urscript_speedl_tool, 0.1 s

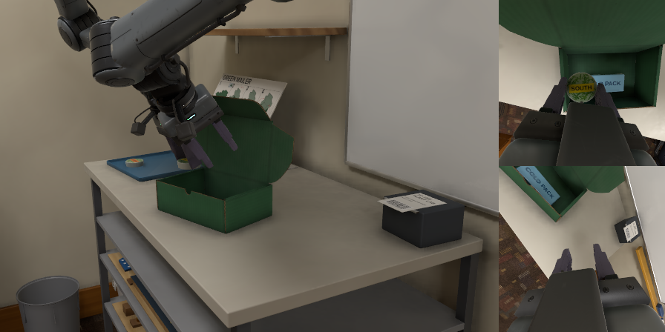R -59 215 924, 44 76 47, 82 -56 13, 44. L -149 300 1211, 30 93 22, 57 1 -82, 56. Base. Camera 422, 0 25 97, 100 1 0

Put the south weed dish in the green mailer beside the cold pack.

speedl(in_tool([0.000, 0.000, 0.000, 0.00, 0.00, 0.00]), a=5) # right
rq_move(137) # right
speedl(in_tool([0.062, 0.209, 0.026, 0.03, -0.01, -0.08]), a=5) # left
rq_move(109) # left
set_base([0.000, 0.000, 0.00])
